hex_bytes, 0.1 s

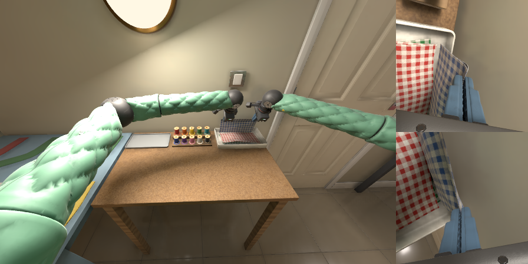R 350 416 717, -1 83 55, -2 -55 83, 2. L 166 414 713, -1 84 55, -2 -55 84, 2. Base. Camera 534, 0 58 81, 100 0 0

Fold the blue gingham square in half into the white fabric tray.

7F77AD7EF7F7804801FFF8057AE7F2800800800F39800800800
